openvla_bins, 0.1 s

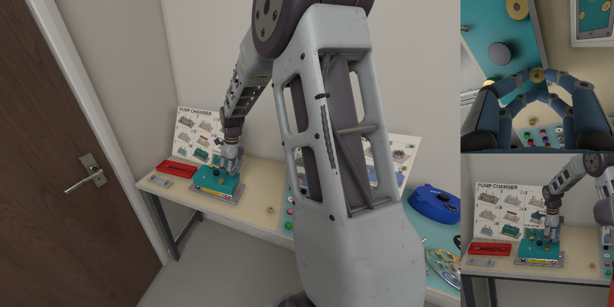R 6 77 696, 0 84 55, 58 -45 68, 19, tips 18 -18 146, 18 17 146, -18 5 142, -18 -6 142. Base. Head -18 33. Camera 541, 0 -84 -54

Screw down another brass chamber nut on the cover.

126 129 127 128 165 152 8 128 128 128 128 128 128 128 128 128 128 128 128 128 128 128 128 128
